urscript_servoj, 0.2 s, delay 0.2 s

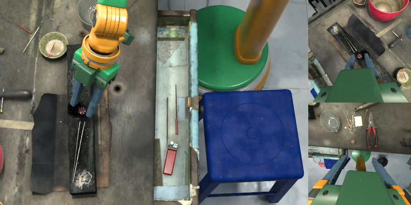R joints 95 -3 -76 96 96 -103 101, 274 50 184, 0 0 -100, 0 -100 0, 80. L joints 94 -6 114 91 108 42 140, 403 453 66, 29 40 -87, 83 -56 2, 30. Torso joints 733. Camera 260 739 947, -1 -32 -95, -100 -2 1
servoj([1.6508, -0.0587, -1.3209, 1.6753, 1.6781, -1.8059, 1.7571]) # right
rq_move(0) # right
servoj([1.6337, -0.1124, 1.9900, 1.5937, 1.8923, 0.7293, 2.4362]) # left
rq_move(159) # left
set_torso([0.733])

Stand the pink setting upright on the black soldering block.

servoj([1.7983, -0.2458, 1.9183, 1.8131, 1.7882, 0.8226, 2.4231]) # left
